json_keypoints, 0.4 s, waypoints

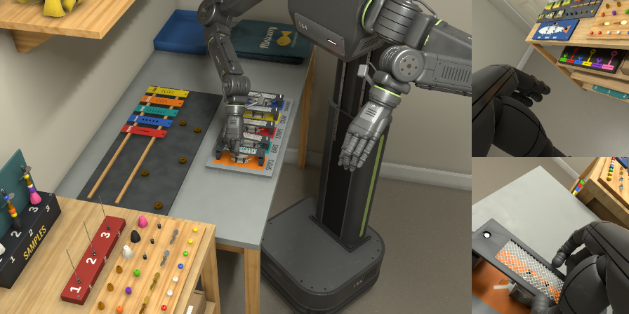R 345 -81 878, -6 7 -100, 76 66 0, 21, tips 14 16 91, 14 61 92, 5 38 53, -8 36 47, -18 35 43. L 381 390 1221, 0 0 -100, -99 -17 0, 81, tips 13 10 103, 18 -89 104, 3 -90 105, -11 -90 102, -24 -88 86. Base. Camera 1077 912 1963, -43 -60 -67, -80 60 -2
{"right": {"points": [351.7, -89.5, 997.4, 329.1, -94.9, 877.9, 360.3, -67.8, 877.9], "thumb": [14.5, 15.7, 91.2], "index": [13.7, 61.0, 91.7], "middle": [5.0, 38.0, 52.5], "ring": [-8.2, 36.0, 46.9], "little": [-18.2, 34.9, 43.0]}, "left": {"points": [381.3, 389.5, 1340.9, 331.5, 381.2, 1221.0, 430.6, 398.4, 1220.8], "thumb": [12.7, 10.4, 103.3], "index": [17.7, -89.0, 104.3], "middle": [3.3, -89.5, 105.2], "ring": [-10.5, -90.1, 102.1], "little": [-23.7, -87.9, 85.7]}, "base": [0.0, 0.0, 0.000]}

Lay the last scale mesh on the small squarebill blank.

{"right": {"points": [351.7, -90.3, 985.5, 334.9, -90.7, 866.0, 354.5, -73.7, 866.0], "thumb": [14.5, 18.2, 90.7], "index": [14.2, 58.5, 91.2], "middle": [5.1, 38.0, 52.5], "ring": [-8.2, 36.1, 46.6], "little": [-17.9, 34.9, 43.0]}, "left": {"points": [381.1, 389.4, 1340.9, 331.4, 381.3, 1220.9, 430.5, 398.4, 1220.9]}}
